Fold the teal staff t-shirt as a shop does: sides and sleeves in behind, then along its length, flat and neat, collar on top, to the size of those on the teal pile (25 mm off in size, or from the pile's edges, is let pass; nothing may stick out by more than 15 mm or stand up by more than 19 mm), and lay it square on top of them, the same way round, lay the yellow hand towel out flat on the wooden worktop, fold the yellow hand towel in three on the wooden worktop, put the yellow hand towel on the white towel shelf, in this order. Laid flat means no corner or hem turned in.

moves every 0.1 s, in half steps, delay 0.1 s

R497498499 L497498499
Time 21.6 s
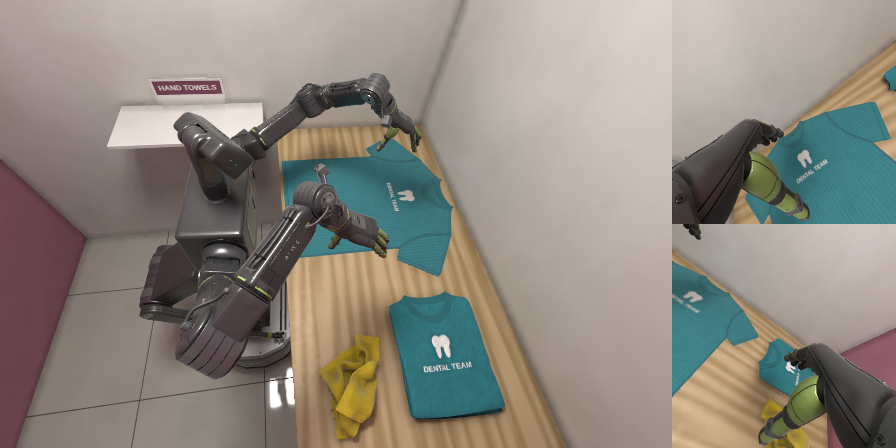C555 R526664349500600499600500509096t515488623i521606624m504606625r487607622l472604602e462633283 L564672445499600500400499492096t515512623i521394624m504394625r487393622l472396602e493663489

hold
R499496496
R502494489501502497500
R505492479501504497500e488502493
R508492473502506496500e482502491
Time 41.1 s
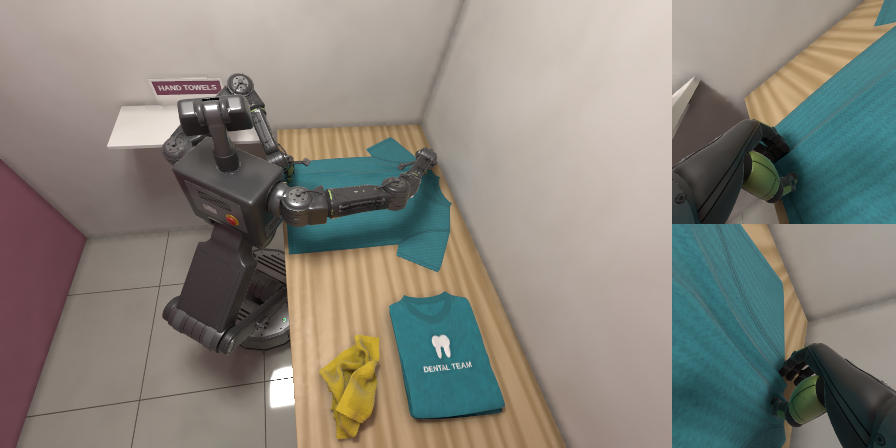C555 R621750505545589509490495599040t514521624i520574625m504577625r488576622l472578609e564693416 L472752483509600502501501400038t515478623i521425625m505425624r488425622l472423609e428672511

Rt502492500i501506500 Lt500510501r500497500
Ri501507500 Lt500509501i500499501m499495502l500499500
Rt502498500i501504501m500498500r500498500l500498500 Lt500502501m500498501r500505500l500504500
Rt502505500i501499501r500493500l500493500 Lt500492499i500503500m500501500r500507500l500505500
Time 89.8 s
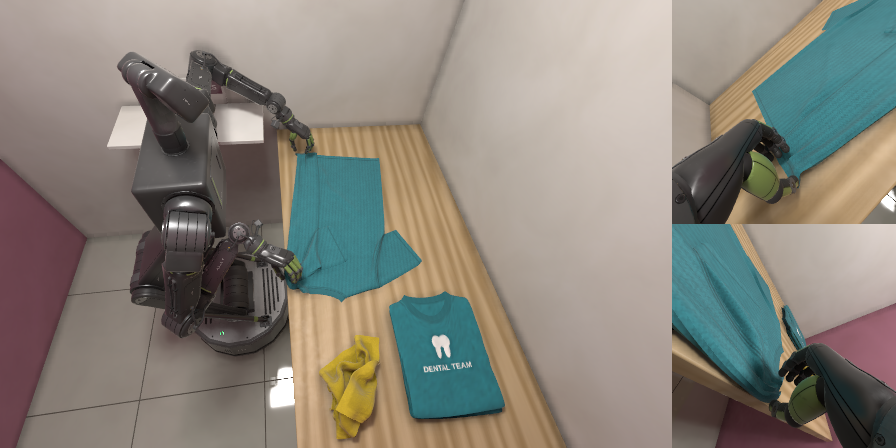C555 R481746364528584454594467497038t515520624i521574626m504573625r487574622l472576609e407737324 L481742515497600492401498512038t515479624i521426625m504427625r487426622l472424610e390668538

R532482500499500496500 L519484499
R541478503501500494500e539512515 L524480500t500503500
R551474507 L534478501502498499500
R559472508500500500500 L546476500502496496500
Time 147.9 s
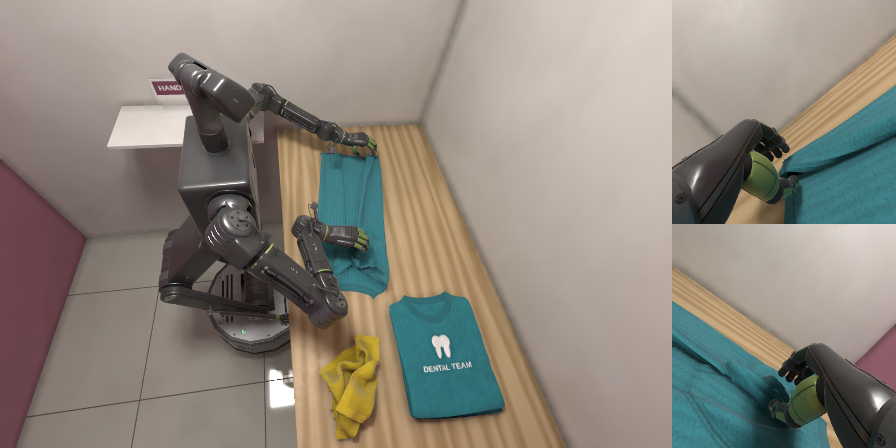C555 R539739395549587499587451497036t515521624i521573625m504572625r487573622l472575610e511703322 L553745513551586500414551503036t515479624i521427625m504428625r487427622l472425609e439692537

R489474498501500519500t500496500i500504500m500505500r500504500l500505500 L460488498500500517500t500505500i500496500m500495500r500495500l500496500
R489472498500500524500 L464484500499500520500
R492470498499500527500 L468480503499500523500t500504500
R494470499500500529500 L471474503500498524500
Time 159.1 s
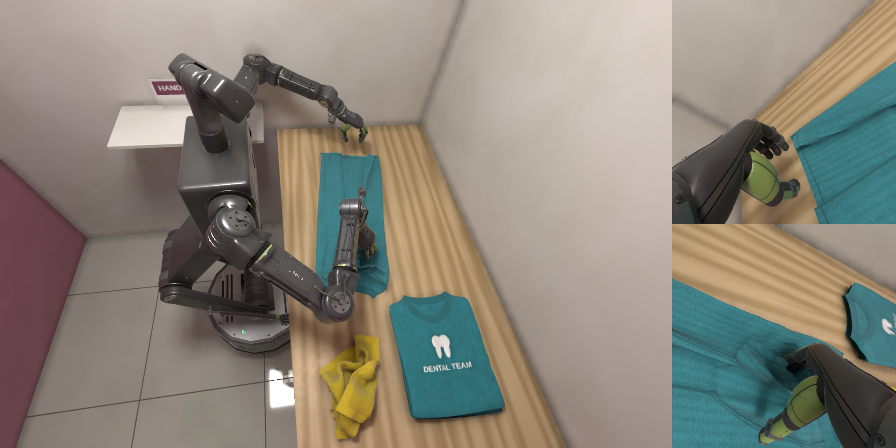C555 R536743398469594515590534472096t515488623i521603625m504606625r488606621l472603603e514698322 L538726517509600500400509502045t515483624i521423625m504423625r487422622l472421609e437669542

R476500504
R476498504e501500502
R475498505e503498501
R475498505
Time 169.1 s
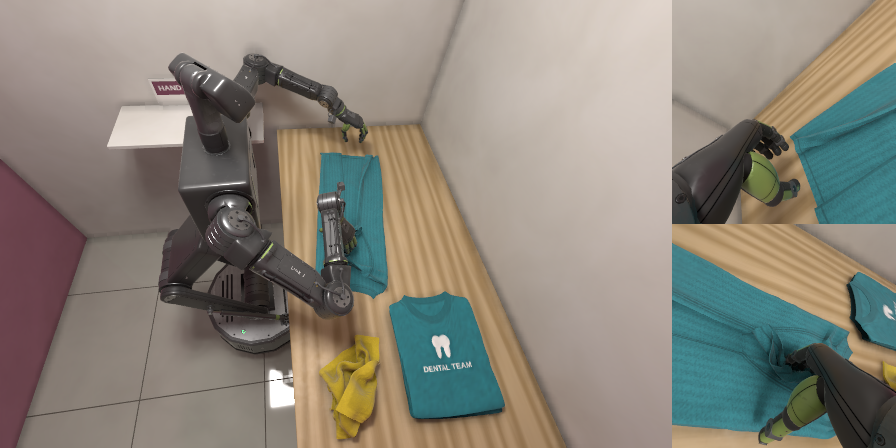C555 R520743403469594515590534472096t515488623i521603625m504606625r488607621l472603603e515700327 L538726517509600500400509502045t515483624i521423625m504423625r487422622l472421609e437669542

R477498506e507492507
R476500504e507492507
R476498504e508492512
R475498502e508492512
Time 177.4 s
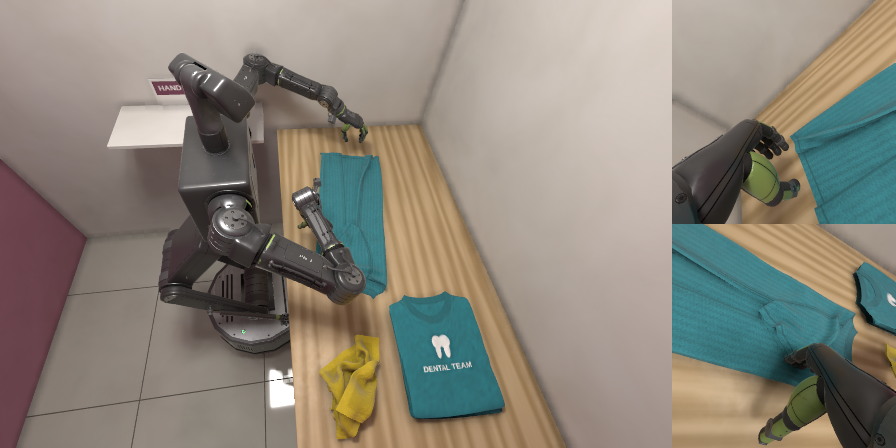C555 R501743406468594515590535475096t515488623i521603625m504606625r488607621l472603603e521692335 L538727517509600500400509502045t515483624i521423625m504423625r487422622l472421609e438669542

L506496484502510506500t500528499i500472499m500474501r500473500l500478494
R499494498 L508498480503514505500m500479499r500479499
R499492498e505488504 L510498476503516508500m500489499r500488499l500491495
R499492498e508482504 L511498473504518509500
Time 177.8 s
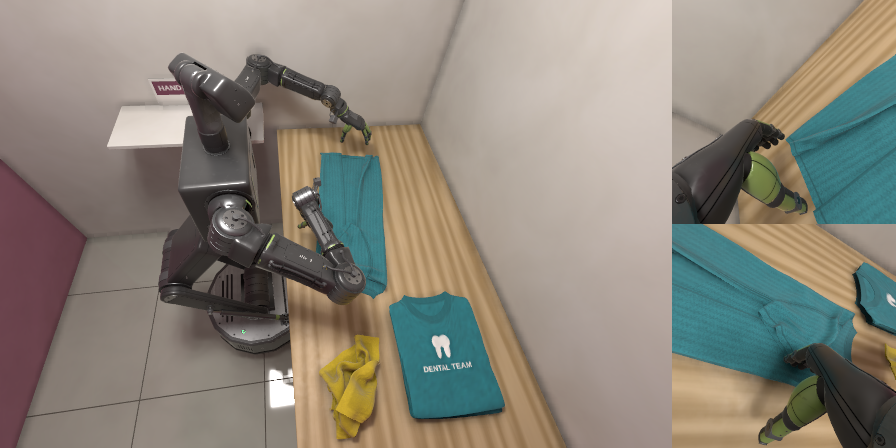C555 R501742406468594515590535475096t515488623i521603625m504606625r488607621l472603603e522691335 L540727513504600501401503513096t515512623i521395624m504395625r487394622l472398604e442669541

R499492498e508480502 L511498473504518509500
R499490496e507478503 L509498474504518509500
R501490497 L509498474504520509500
R501492497 L509498474504520509500
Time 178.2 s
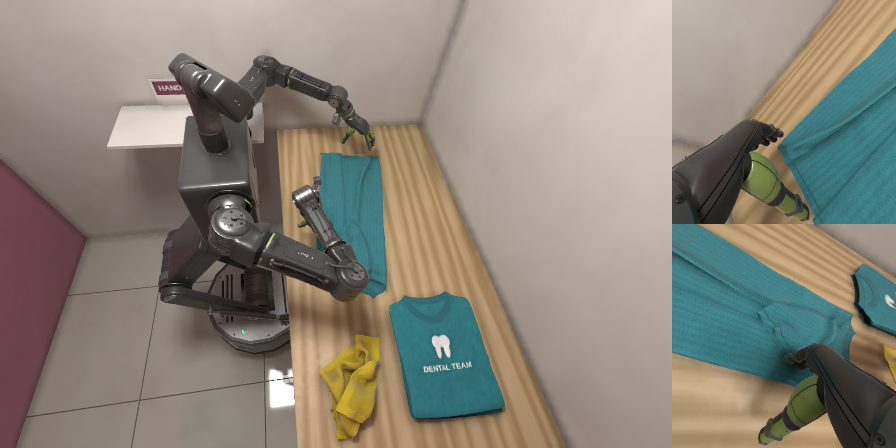C555 R501740406468594515590535475096t515488623i521603625m504606625r488607621l472603603e523687335 L542727508496600504404496527096t515512623i521394624m504394625r487393621l473399604e450669539

R501490497 L509498474503520508500
R501488497 L510498476504518509500
R501490497 L509500477504518509500
R501490497 L509500477504520509500
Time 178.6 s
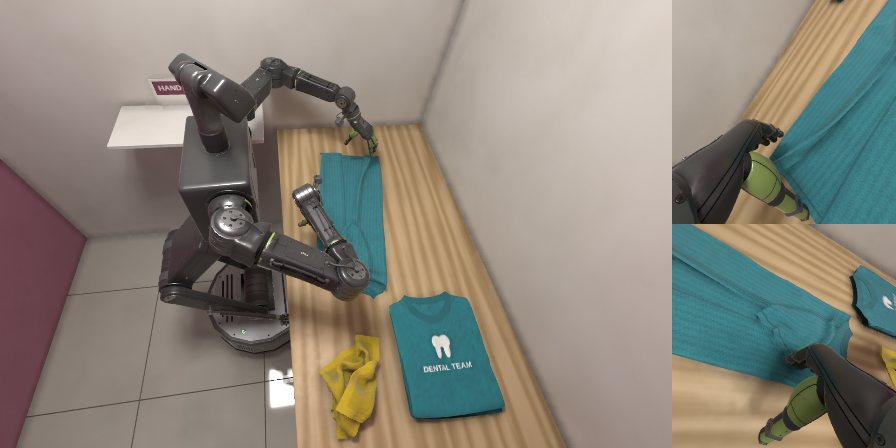C555 R502739406468594515590535475096t515488623i521603625m504606625r488607621l472603603e523686335 L544727504491599507408489539096t515512623i521394624m504394625r487393621l473399604e457669537

R501490497 L509500477504520509500
R501490497 L507498478504518509500
R502490496 L506500481504518509500e531492486
R503488498 L506500481504520509500
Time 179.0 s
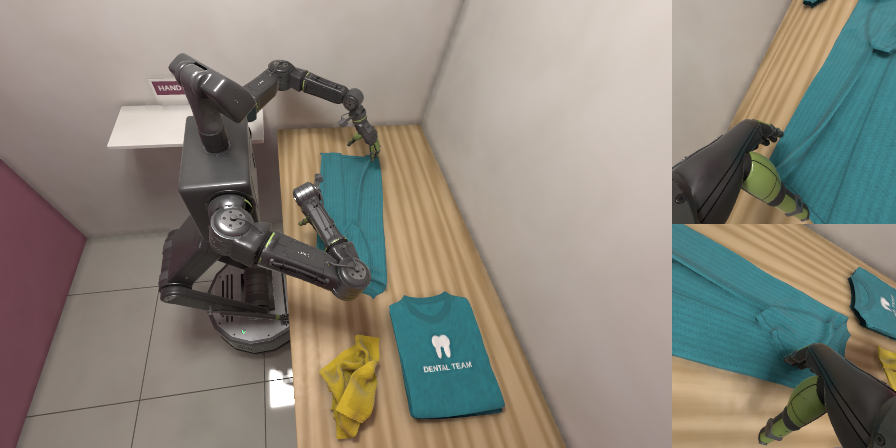C555 R502737406468594515590535475096t515488623i521603625m504606625r488607621l472603603e524685335 L546728500485598511416481551096t515512623i521394624m504394625r487393621l473399604e464669534

R502488499 L506500481502520511500
R501488497 L508500483502518511500
R502488496e502486499 L506502484504518509500
R502488496e505476497 L504502485503518508500
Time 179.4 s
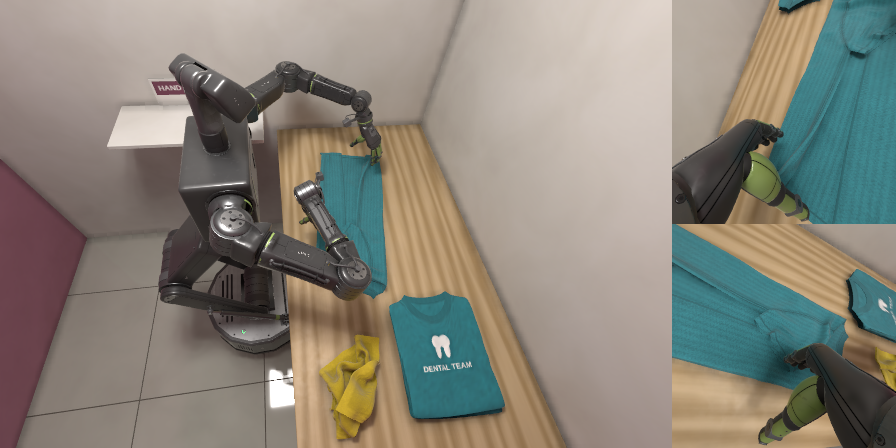C555 R503734406468594515590535475096t515488623i521603625m504606625r488607621l472603603e524683335 L547728496479596517428473564096t515512623i521394624m504394625r487393621l473399604e471669530

R502490496e505474497 L504500485504520509500
R502488496e503476498 L504500485504520509500
R502488496500496500500e502480496 L504502488503516508500
R504488495500492500500 L502504489503512505500
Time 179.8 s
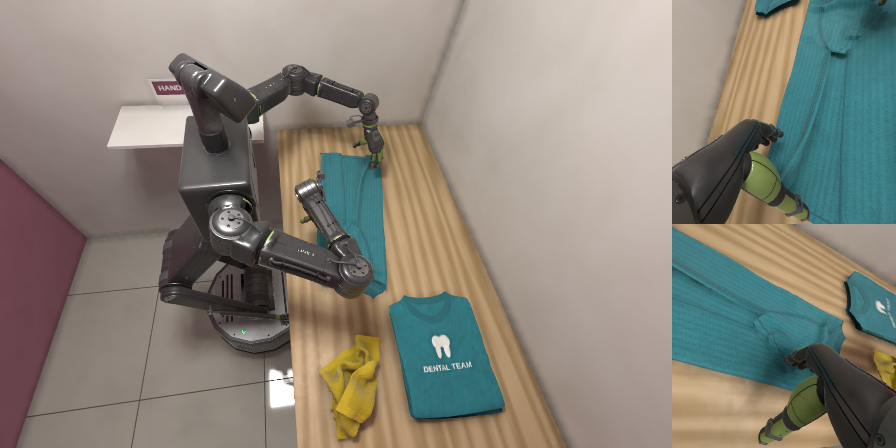C555 R504732405468594515591535476096t515488623i521603625m504606625r488607621l472603603e525677334 L548729494476595522438468572096t515512623i521394624m504394625r487393621l473399604e477669526

R504488492500488500500 L500504490502508503500
R505486489500482500500 L502504492
R508488483500478500500 L502508492
R510488479501478502500 L502512492
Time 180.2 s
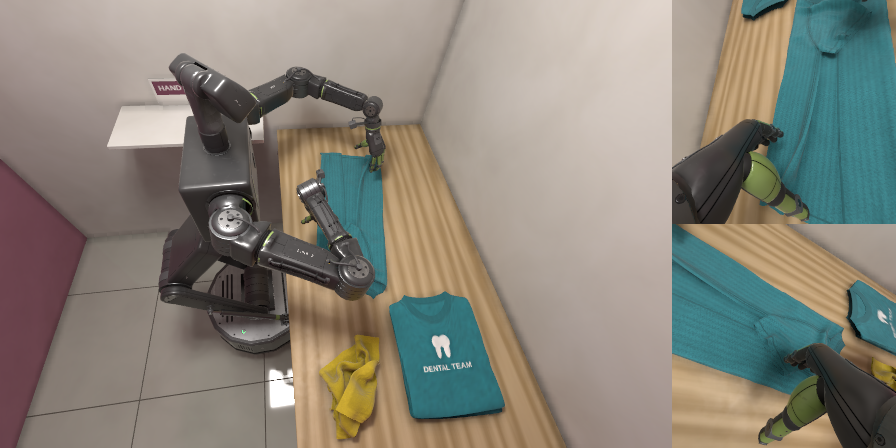C555 R505730403466594510593535486096t515488623i521603625m504606625r488607621l472603603e524675329 L549730492475594524443466574096t515512623i521394624m504394625r487393621l473399604e479669524

R511486473501478502500 L502514492
R513484469500478500500 L502514492
R512486465500478500500 L502516492
R513486462501478502500 L500518493
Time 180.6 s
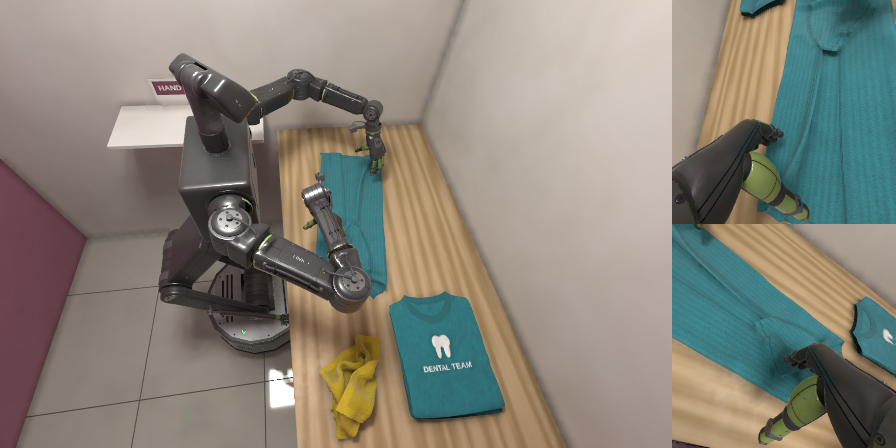C555 R508727397464593505593536502096t515488623i521603625m504606625r488607621l472603603e520672319 L550734491475594524443466574096t515512623i521394624m504394625r487393621l473399604e480671523

R515484458501478502500e465496442 L500520493
R517484457500480500500e464494447 L501520494
R516486455500480500500 L499522496
R517484457500478500500 L499522496
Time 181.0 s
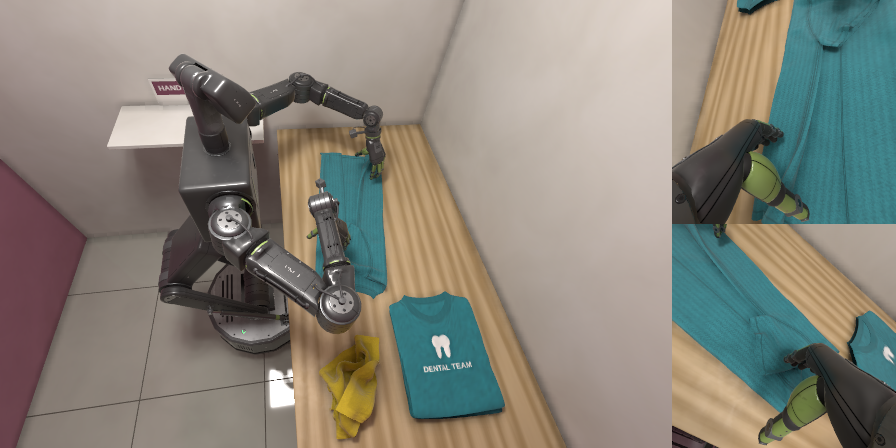C555 R511724388463593499592536517096t515488623i521603625m504606625r488607621l472603603e512670306 L550739490475594524443466574096t515512623i521394624m504394625r487393621l473399604e481673522

R515488461498480501500 L498520497
R512488468498484501500 L499516498
R507490476500488500500 L500512500
R505492482500492500500 L498508501
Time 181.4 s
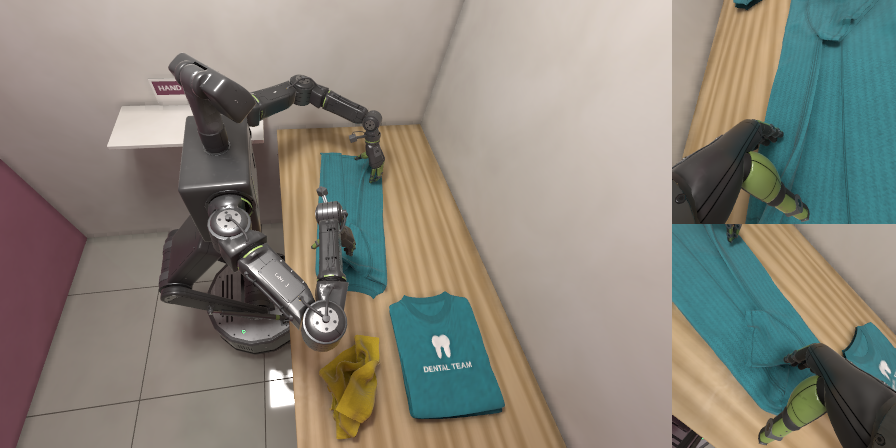C555 R515722380463593493588537529096t515488623i521603625m504606625r488607621l472603603e505668298 L550744489475594524443465574096t515512623i521394624m504394625r487393621l473399604e481676521

R502496492
R501498497
hold
hold
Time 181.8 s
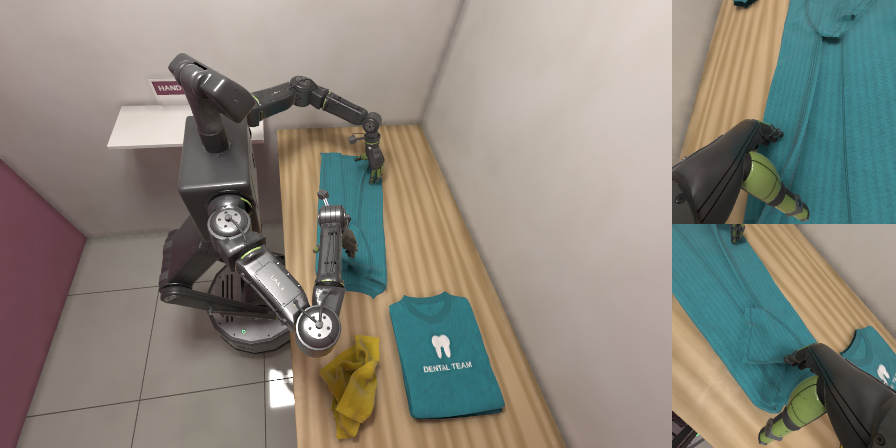C555 R515722378463593492587537531096t515488623i521603625m504606625r488607621l472603603e504668297 L551744489475594524443466574096t515512623i521394624m504394625r487393621l473399604e481676522

hold
hold
hold
L498498501
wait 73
L496498505
L492498510
L490498517
L487498521
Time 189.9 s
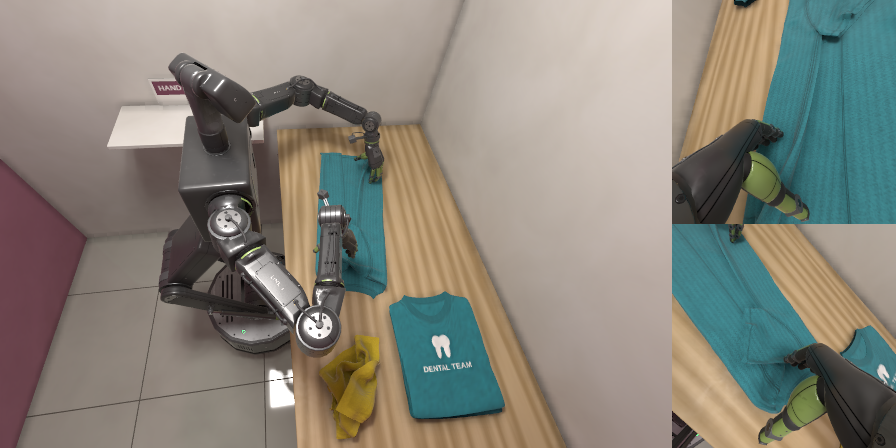C555 R515722378463593492587537531096t515488623i521603625m504606625r488607621l472603603e504668297 L550744491475594524443466574096t515512623i521394624m504394625r487393621l473399604e480676523

L486498526
L484498530
L483498531
L483498531
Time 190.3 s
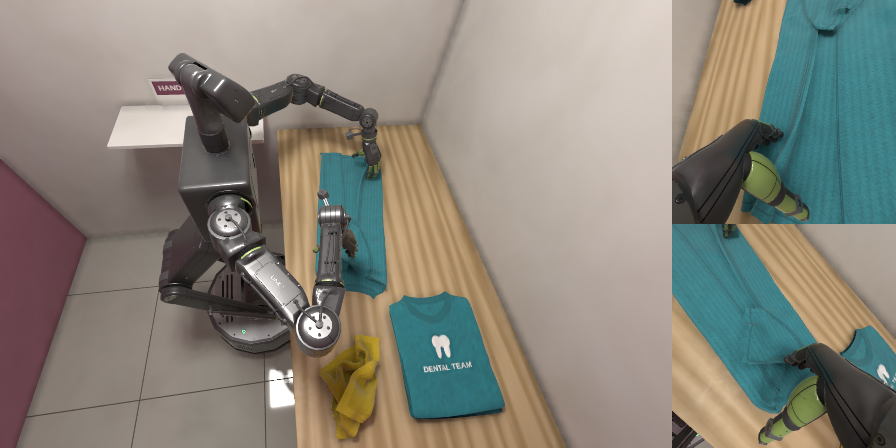C555 R515722378463593492587537531096t515488623i521603625m504606625r488607621l472603603e504668297 L547745497475594524442466574096t515512623i521394624m504394625r487393621l473399604e476676526

L481498530
L481498530
L481498530
L480498531e486492512
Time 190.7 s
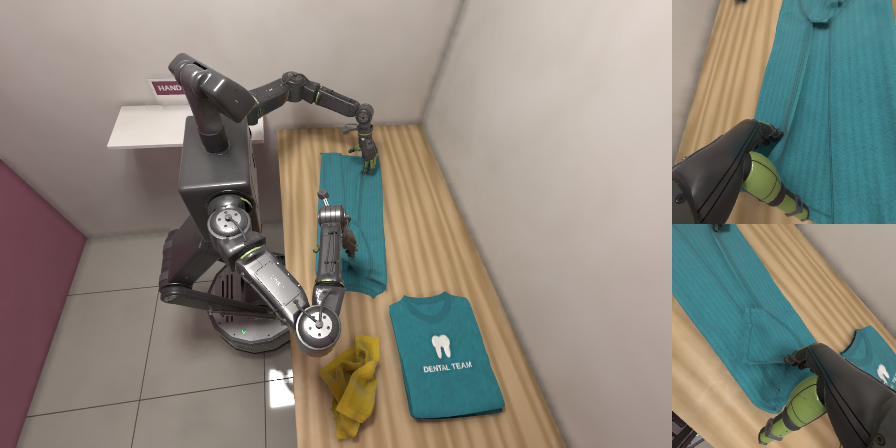C555 R515722378463593492587537531096t515488623i521603625m504606625r488607621l472603603e504668297 L543745505475594524442466574096t515512623i521394624m504394625r487393621l473399604e472676529

L480498531
L481496530
L480498528
L480498528
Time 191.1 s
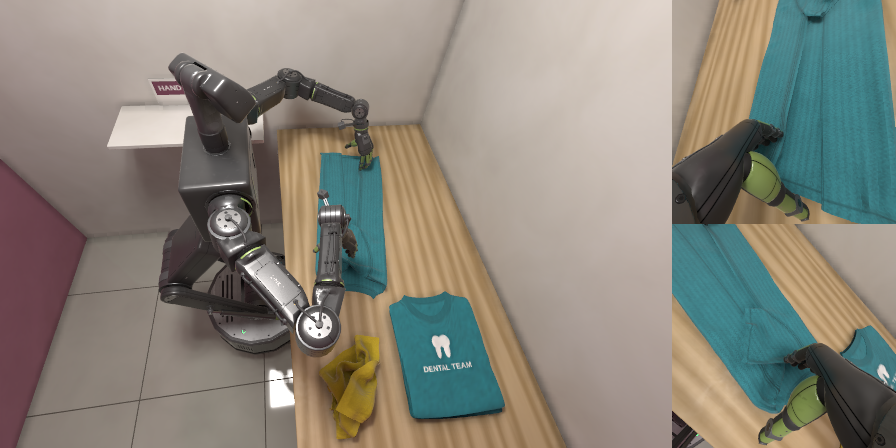C555 R515722378463593492587537531096t515488623i521603625m504606625r488607621l472603603e504668297 L540745511475594524442466574096t515512623i521394624m504394625r487393621l473399604e467675532

L479498529
L479498529
L479498529
L479498529
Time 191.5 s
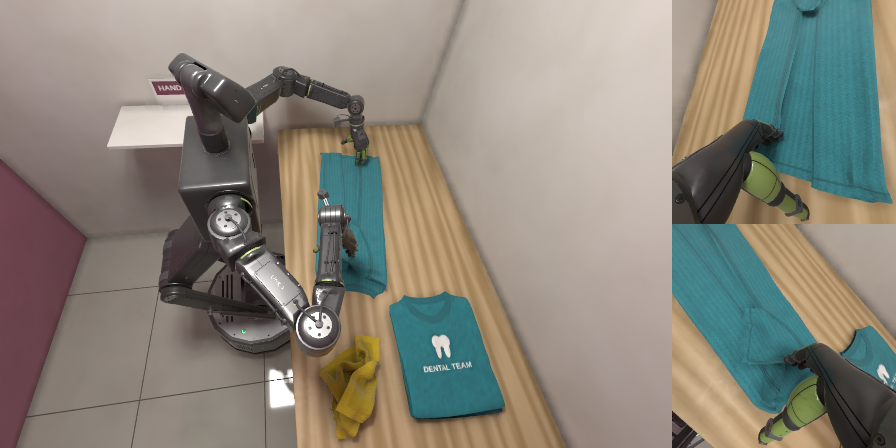C555 R515721378463593492587537531096t515488623i521603625m504606625r488607621l472603603e504668297 L535745517475594524442466574096t515512623i521394624m504394625r487393621l473399604e463674534

L477498530
L478498532
L478496532
L479496529
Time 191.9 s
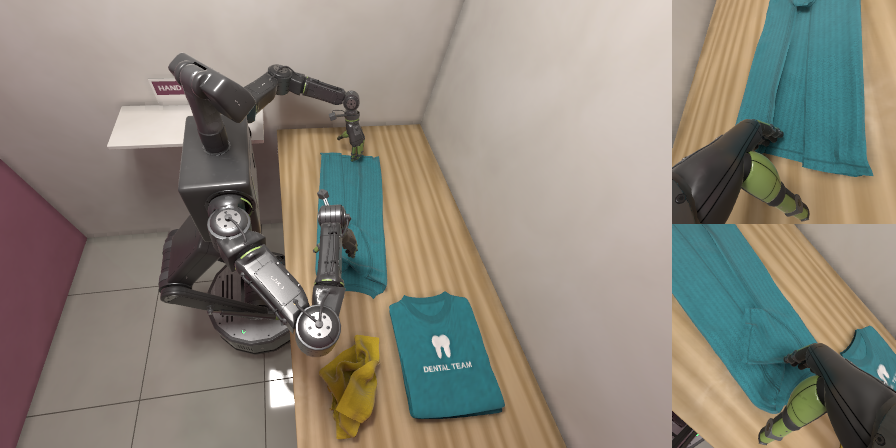C555 R515721378463593492587537531096t515488623i521603625m504606625r488607621l472603603e504668297 L530745525475594524442466574096t515512623i521394624m504394625r487393621l473399604e458674536

L479498526
L481498522
L485492520
L487484516500502500500
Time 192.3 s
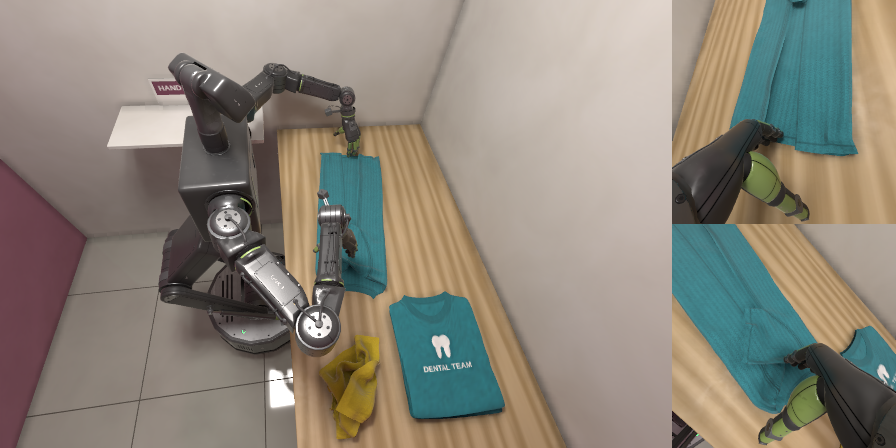C555 R515721378463593492587537531096t515488623i521603625m504606625r488607621l472603603e504668297 L527745530475594524442466574096t515512623i521394624m504394625r487393621l473399604e454674538

L487474513500504500500
L487468513500506500500
L490464510
L492466506500504500500
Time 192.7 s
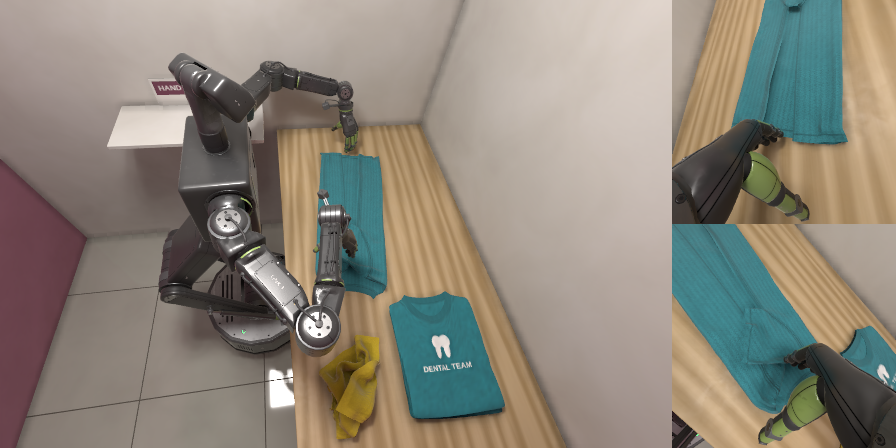C555 R515721378463593492587537531096t515488623i521603625m504606625r488607621l472603603e504668297 L524739534476594525445466576096t515512623i521394624m504394625r487393621l473399604e452672539

L494474502
L496480501e501488502
L497488499
hold
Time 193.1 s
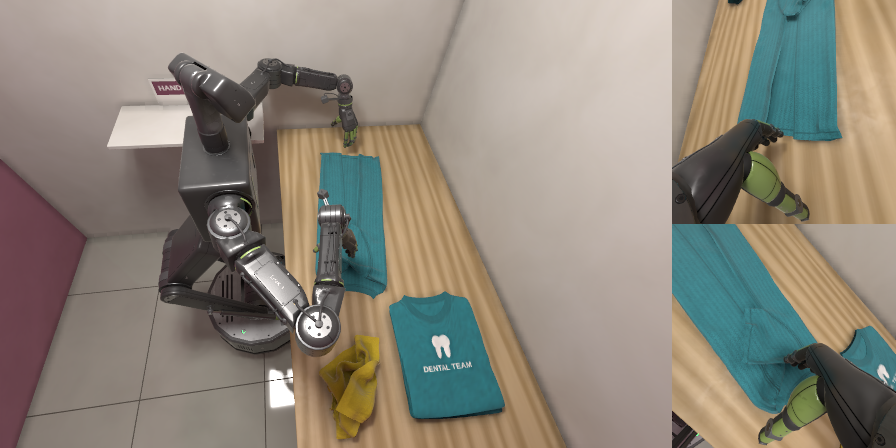C555 R515722378463593492587537531096t515488623i521603625m504606625r488607621l472603603e504668297 L524734534476594525446466577096t515512623i521394624m504394625r487393621l473399604e451670539

hold
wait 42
L499498498
R499500498e499492498 Le504494499
Re499486498 Le506486498
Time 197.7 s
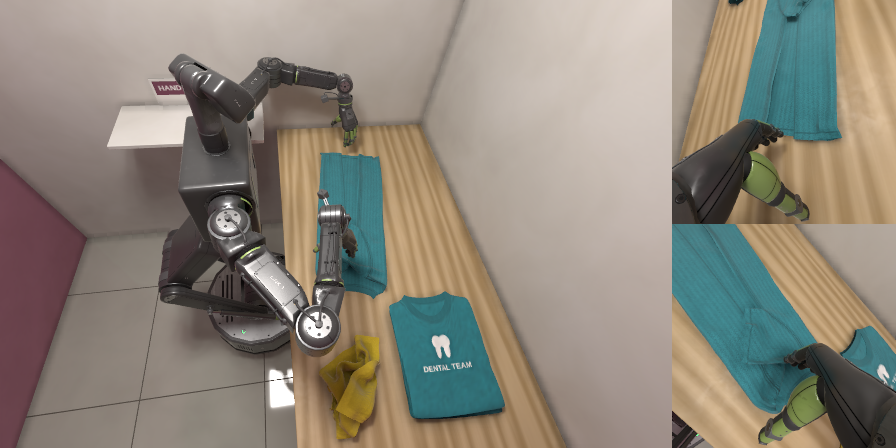C555 R515722378463593492587537531096t515488623i521603625m504606625r488607621l472603603e504667297 L524734534476594525446466577096t515512623i521394624m504394625r487393621l473399604e451669539

Re499484498 Le506482498
Re497484499 Le508480497
R496500498e498482501 Le506478498
Re498478501 Le508474497
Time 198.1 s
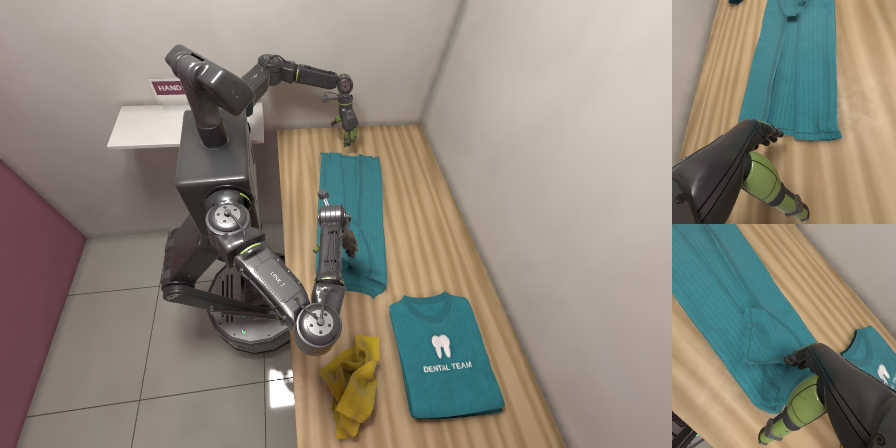C555 R516721378463593492587538531096t515488623i521603625m504606625r488607621l472603603e504663297 L524734534476594525446466577096t515512623i521394624m504394625r487393621l473399604e452665538

Re498480501 Le508476497
hold
Re500486500 L499498498e508486497
R497496499 Le508488497
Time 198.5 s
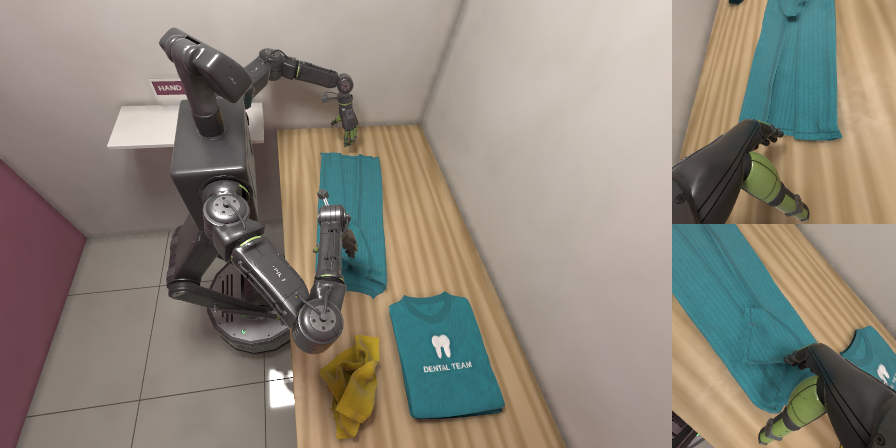C555 R515722378463592492587538531096t515488623i521603625m504606625r488607621l472603603e503660298 L523735534476594525446466577096t515512623i521394624m504394625r487393621l473399604e453661538

hold
hold
R498498497
hold
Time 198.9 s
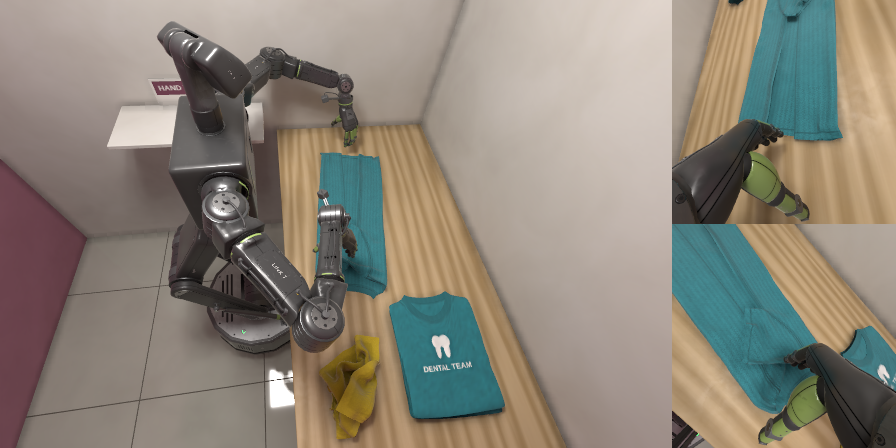C555 R515722378463593492587537531096t515488623i521603625m504606625r488607621l472603603e504659298 L524735534476594525446466577096t515512623i521394624m504394625r487393621l473399604e453660538

hold
hold
hold
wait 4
R494500492500496500500
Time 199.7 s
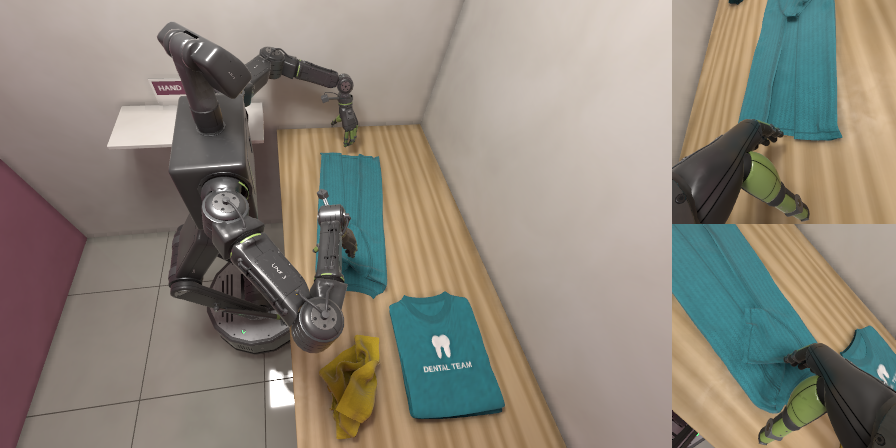C555 R515721378463593492587537532096t515488623i521603625m504606625r488607621l472603603e503659298 L524734534476594525446466577096t515512623i521394624m504394625r487393621l473399604e453660538

R490502485500490500500
R486506480501486502500
R481508476501484502500
R478512471500480500500
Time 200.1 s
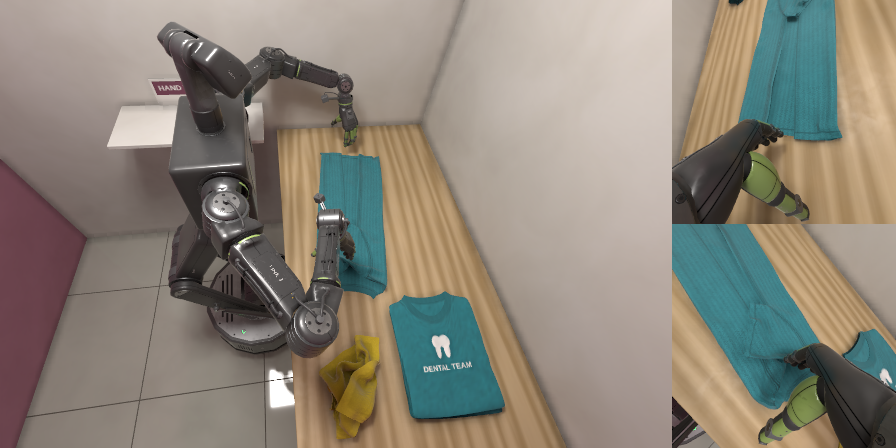C555 R513723374463592489584538539096t515488623i521603625m504606625r488607621l472603603e499659294 L524734534476594525446466577096t515512623i521394624m504394625r487393621l473399604e453660538

R479516469500476500500
R479520469499474503500
R478522471499476503500
R481522476498476501500
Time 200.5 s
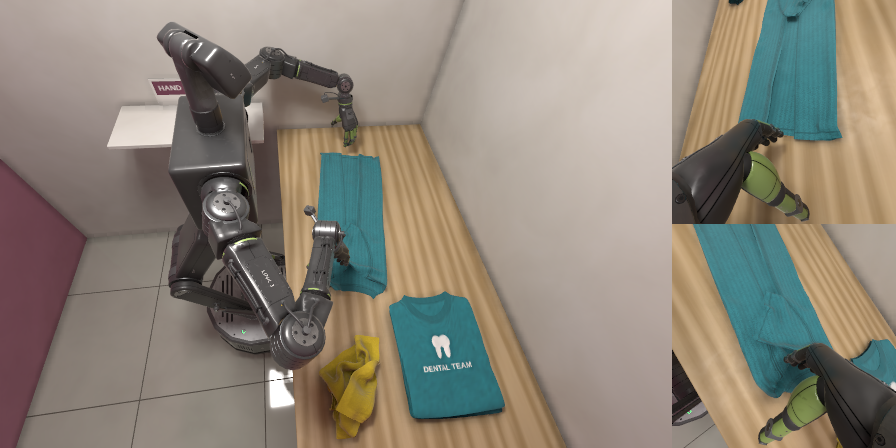C555 R508728367465592481573539556096t515488623i521603625m504606625r488607621l472603603e493658289 L524734534476594525446466577096t515512623i521394624m504394625r487393621l473399604e453660538

R484524480498476501500
R487526485498476501500
R488526489500478500500
R489528491
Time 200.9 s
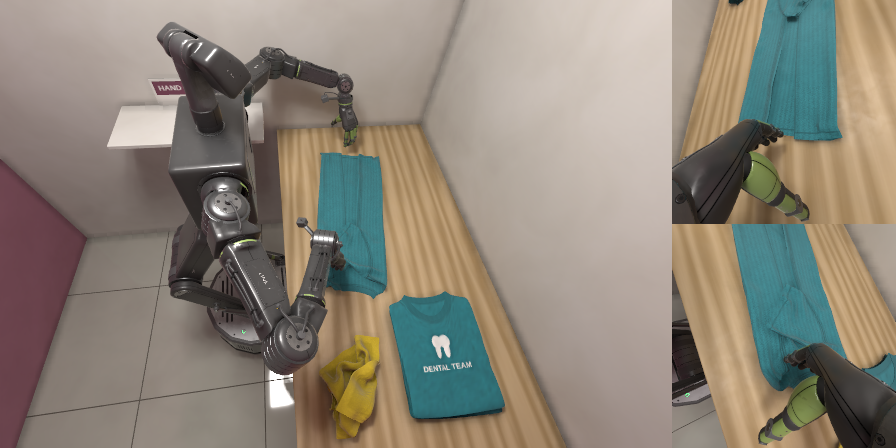C555 R505734364468591474563540567096t515488623i521603625m504606625r488607621l472603603e490659288 L524734534476594525446466577096t515512623i521394624m504394625r487393621l473399604e453660538

R490532492500496500500
R491530494
R494526495
R496522498
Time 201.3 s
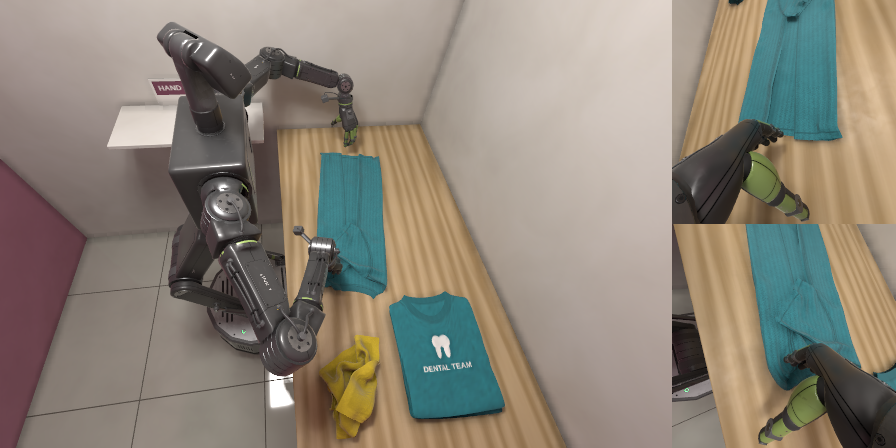C555 R504740363468591474562541567096t515488623i521603625m504606625r488607621l472603603e490662288 L524734534476594525446466577096t515512623i521394624m504394625r487393621l473399604e453660538

R497514499
R497506499
hold
hold
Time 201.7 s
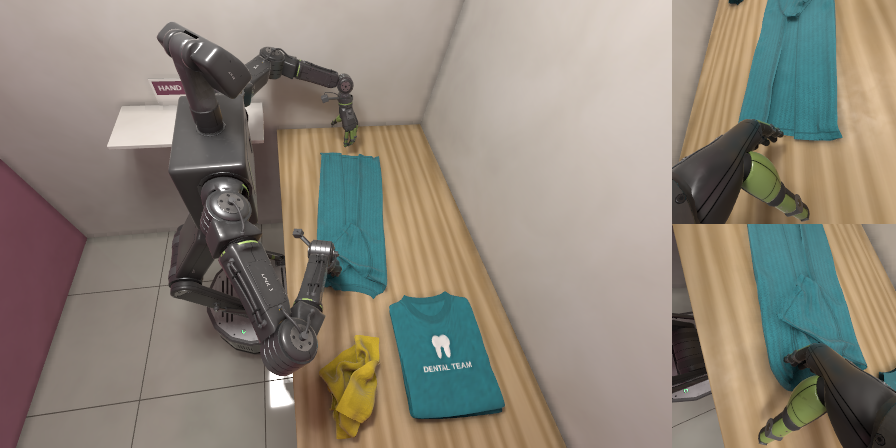C555 R504742363469591474562541567096t515488623i521603625m504606625r488607621l472603603e490663288 L524734534476594525446466577096t515512623i521394624m504394625r487393621l473399604e453660538

R499498498
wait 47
R495500496
R494500495
R492498491
R488498486
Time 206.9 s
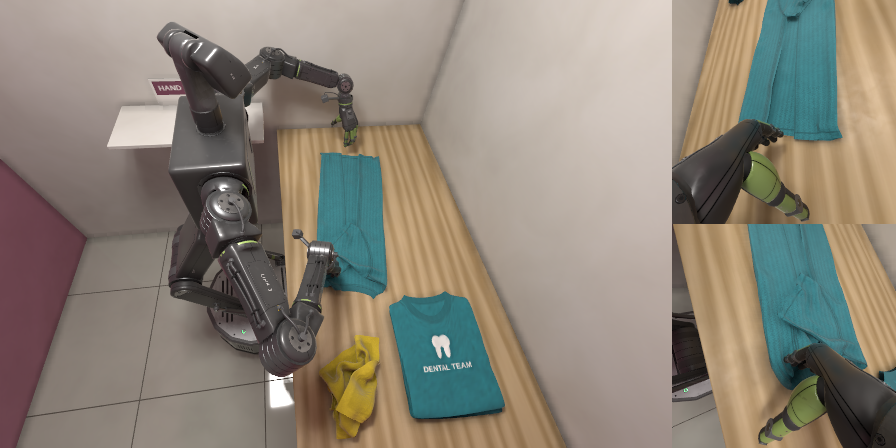C555 R503742362469591474562540567096t515488623i521603625m504606625r488607621l472603603e489662287 L524734534476594525446466577096t515512623i521394624m504394625r487393621l473399604e453660538

R484500484
R483500482
R483500482
R483500482
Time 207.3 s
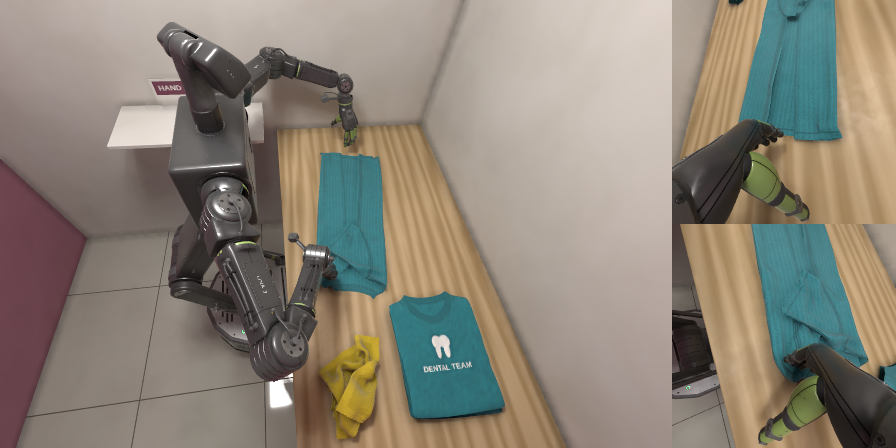C555 R500743358469591474562540567096t515488623i521603625m504606625r488607621l472603603e485661285 L524734534476594525446466577096t515512623i521394624m504394625r487393621l473399604e453660538

R483498482500502500500
R483498482
R483500482
R483500482498500501500
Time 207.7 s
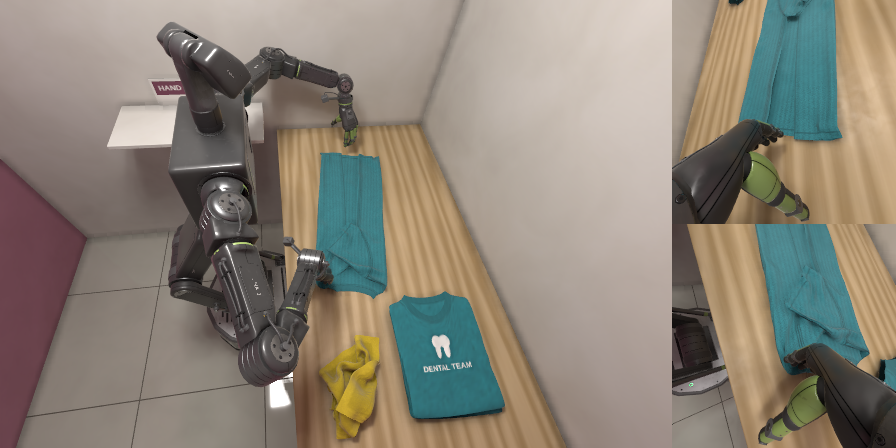C555 R497743355469591474563540567096t515488623i521603625m504606625r488607621l472603603e480659282 L524734534476594525446466577096t515512623i521394624m504394625r487393621l473399604e453660538

R483498482
R483498482498500504500
R484498484498500504500
R484498484497500502500
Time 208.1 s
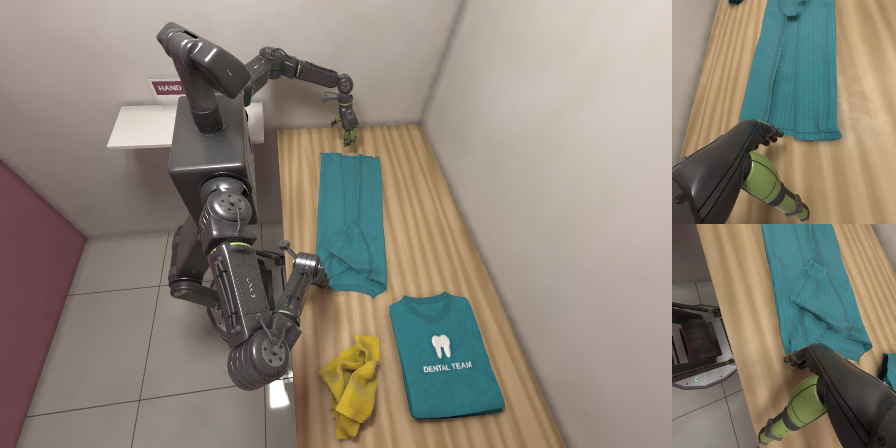C555 R493742351466590473562543566096t515488623i521603625m504606625r488607621l472603603e476657281 L524734534476594525446466577096t515512623i521394624m504394625r487393621l473399604e453660538

R483498482497500502500
R484496484497500502500
R485496486497500502500
R488498486
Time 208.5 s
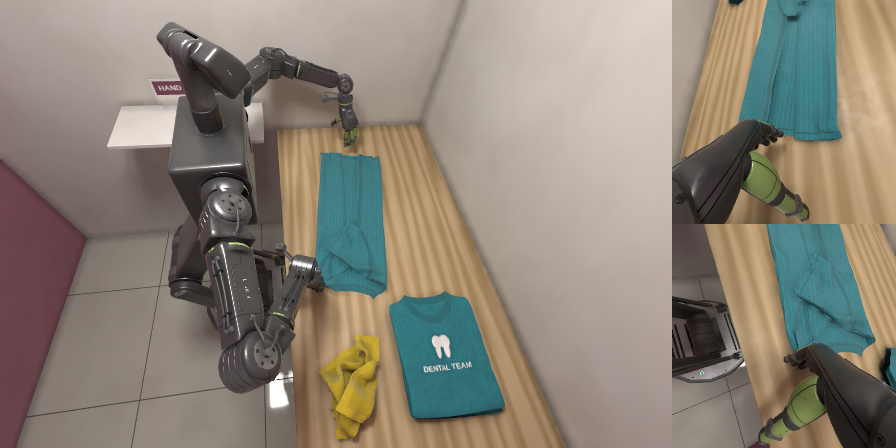C555 R490742348465589470561546565096t515488623i521603625m504606625r488607621l472603603e473656280 L524734534476594525446466577096t515512623i521394624m504394625r487393621l473399604e453660538

R490498490499500503500
R493498493
R497498495498500501500
hold
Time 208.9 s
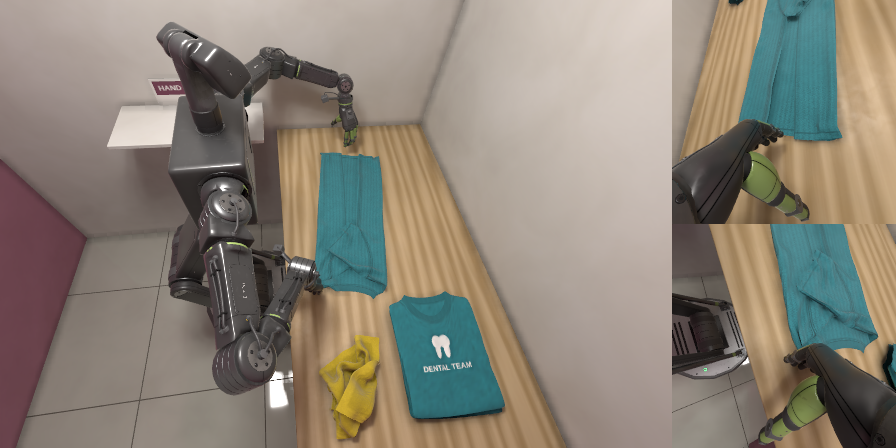C555 R489742346464588470560547564096t515488623i521603625m504606625r488607621l472603603e472655279 L524734534476594525446466577096t515512623i521394624m504394625r487393621l473399604e453660538

hold
hold
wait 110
R504488502t500510501i500496500m500494500r500493500l500495503 L498490494t500490501i500508501m500507500r500506500l499506503
R512478504t500516501i500489500m500488500r500487500l500490505 L501484487500502500500t500484501i500516501m500513500r500512500l500511505
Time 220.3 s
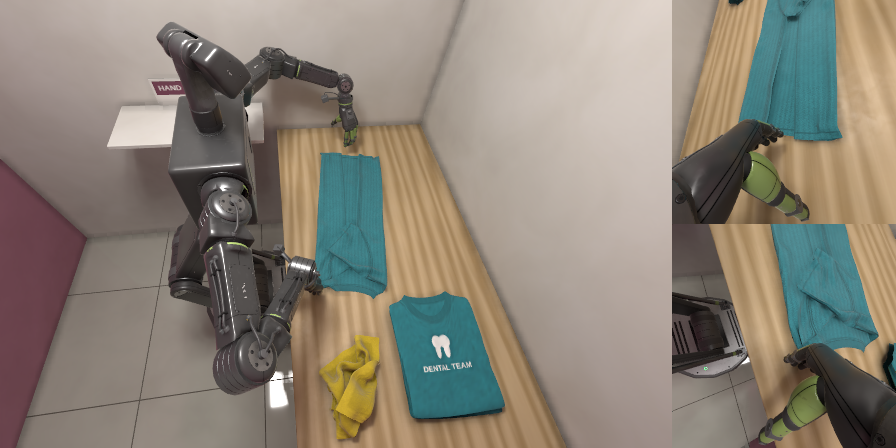C555 R489741346464588470560547564096t515490623i521602626m504605625r488605621l472602604e472655279 L524734534476594525446466577096t515511623i521396625m504395625r487395622l473400605e453659538

R519470506502500499500t500515501m500488500r500488500l500490505 L504476481499506498500t500485501i500515501m500513500r500512500l500512505
R523468509502500496500t500512500m500488500r500488500l500489503 L507472471497510495500t500488500i500512500m500512500r500512500l500512502
R527468511504500495500t500513500i500493499m500488500r500487500l500489502 L506470459492516491500t500487500i500512500m500512500r500512500l500511501
R531468513505498494500t500512500i500488500m500488500r500488500l500493501 L508470448489522488500t500488500i500512500m500512500r500512500l500505500
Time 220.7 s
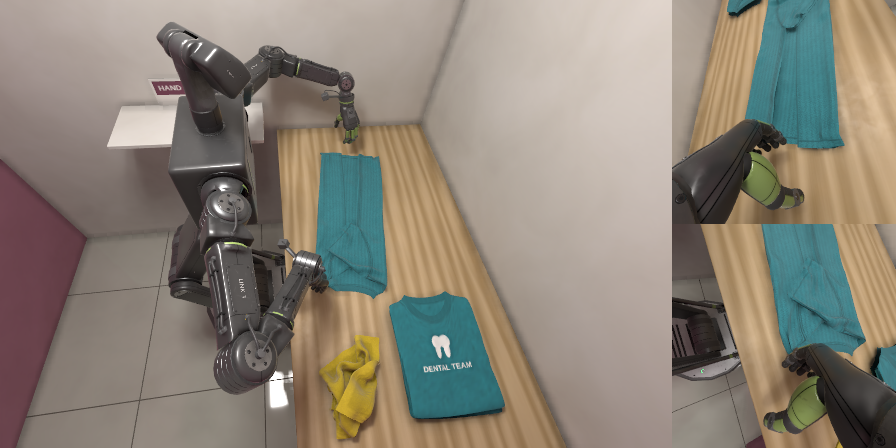C555 R495735349466589471561545565067t515508624i521591625m504589625r488589621l473587609e472654279 L525728528482595524451470582064t515492624i521414625m504412625r487411622l473417610e452658538

R535472515507498493500t500506500i500488500m500488500r500489500l500495500 L508476444489522488500t500495500i500505500m500511500r500512500l500502499
R538476520507498493500t500503500i500495500m500495500r500495500l500496500 L509484446489522491500t500497500i500504500m500505500r500505500l500501500
R546478524508498490500t500498500m500499500r500497500l500496500 L510492444491520494500t500501500i500501500m500499500r500504500e514500495
R554480529508496490500t500510499i500495500m500499500 L513494445492518496500t501490499i500507499m500501500e520496494
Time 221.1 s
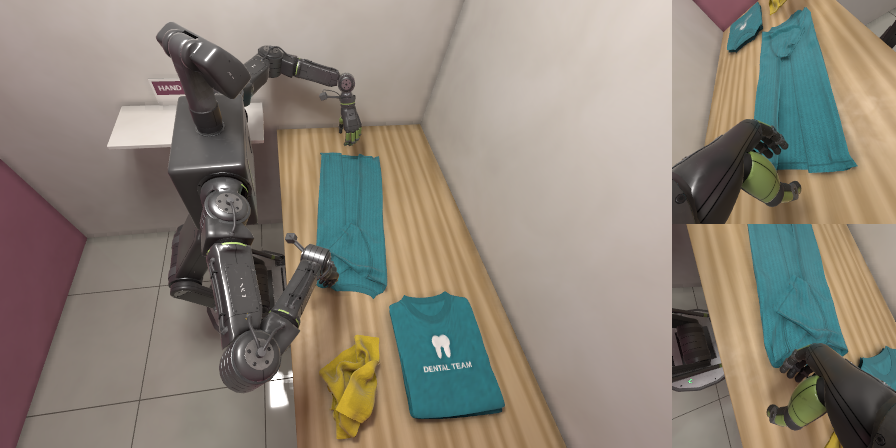C555 R504729353472593475563537568051t515514624i521580625m504580625r488579621l472581609e475654280 L528725516492598518463480591050t515486624i521422625m504421625r487421622l473420609e454659538

R558480535508496490500t500502500i500497500m500498500 L510494444493518497500t500498500i500501500m500502500e522500493
R563482539508496490500t501512498i500493499m500495499e551500521 L509494446494518499500t501489499i500506500m500505500
R565484543508496490500t500497500i501500500m500499500e553502524 L509496446494516499500t500503500i500497500m500502500
R568484546508496490500i500501500e552508527 L510496447493516497500
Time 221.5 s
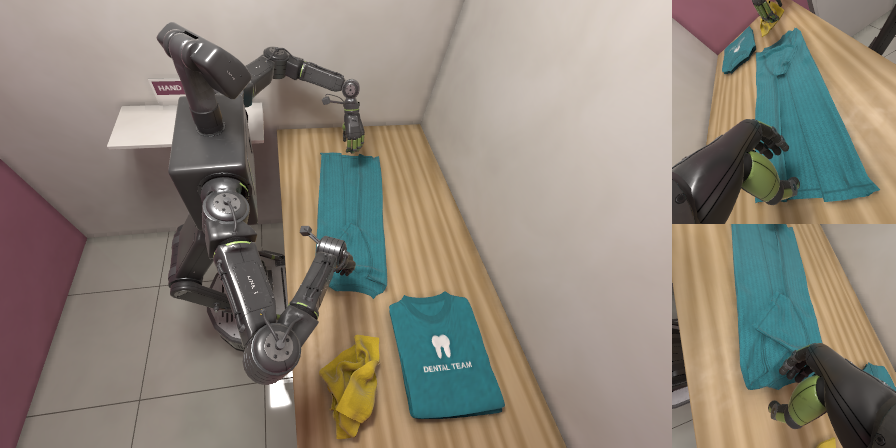C555 R518726362479596480563529572038t516522623i521575625m504576625r488579621l472580609e486655285 L531724503496599515475485596038t516478624i521426625m504424625r487422622l473420610e459659536

R564488548508496490500e551508528 L508496451493518497500m500499500
R564488548508496487500 L507494454494518499500
R560492549507496488500 L507498457494516499500
R555494549508496490500 L505498461494516499500
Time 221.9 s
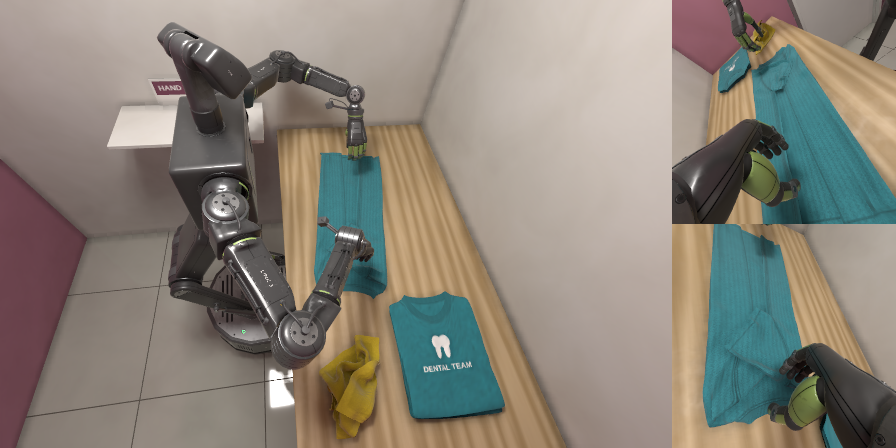C555 R535724374488598485562519576046t515517624i521577625m504578625r488579621l472580609e497657292 L533724492499599510490490599046t515484624i521422625m504423625r487422622l473420610e464660533

R552496552507498493500 L502498464494514499500
R548498552505498494500 L504498466496512501500
R546498553504498495500 L504500466496510501500
R547498555505498497500 L503500469497510499500
